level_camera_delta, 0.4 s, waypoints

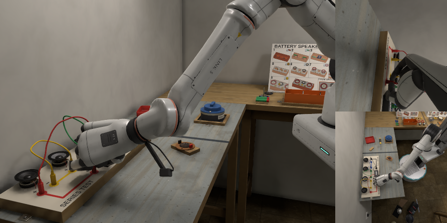R -213 387 770, -38 64 67, -90 -8 -43, 0, tips 22 53 153, 26 79 156, 9 64 89, -15 60 80, -31 60 72. Base. Camera 1232, -1 29 96, 100 2 0

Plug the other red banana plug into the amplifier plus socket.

R502507501500500499500t507528483i506473482m500500500r500500500l501499500 B500500500
